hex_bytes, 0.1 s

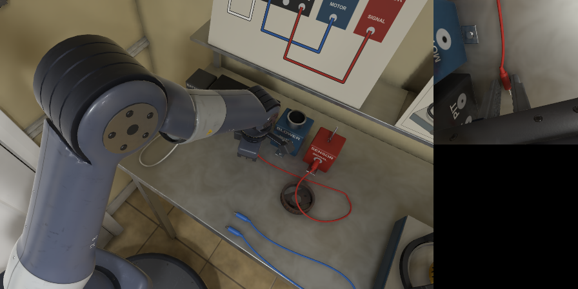R 88 643 390, 5 99 16, -33 17 -93, 18. Base. Camera 671, -1 84 54, 100 1 0

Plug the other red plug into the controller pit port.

8057FE832800800800D64800800800
